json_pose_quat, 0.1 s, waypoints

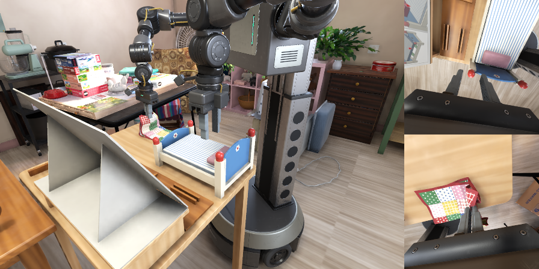R 515 -192 86, 2 -3 -100, 51 -86 4, 4. L 408 339 220, 0 0 -100, -86 -52 0, 40. Base. Camera 610 848 491, -29 -84 -46, -94 34 -3
{"right": {"position": [0.515, -0.192, 0.086], "rotation": [0.018, 0.964, 0.266, 0.007], "gripper": 0.004}, "left": {"position": [0.408, 0.339, 0.220], "rotation": [0.001, -0.871, 0.492, 0.001], "gripper": 0.040}, "base": [0.000, 0.000, 0.000]}

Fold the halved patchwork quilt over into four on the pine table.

{"right": {"position": [0.468, -0.113, 0.064], "rotation": [0.073, 0.961, 0.265, 0.020], "gripper": 0.000}, "left": {"position": [0.408, 0.338, 0.220], "rotation": [0.000, -0.871, 0.491, -0.003]}}
